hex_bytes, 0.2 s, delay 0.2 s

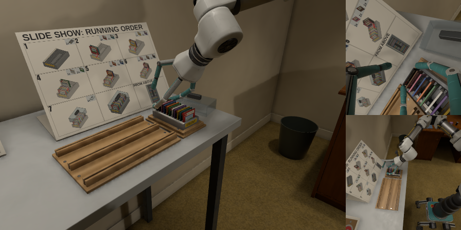R -39 282 688, -50 72 48, 52 69 -50, 63, tips 0 -38 199, 33 19 199, -33 19 199. Base. Camera 350, 0 45 89, 100 0 0

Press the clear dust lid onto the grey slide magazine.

84176372D79C7EE63990680079080086483380079E8327FF800800800
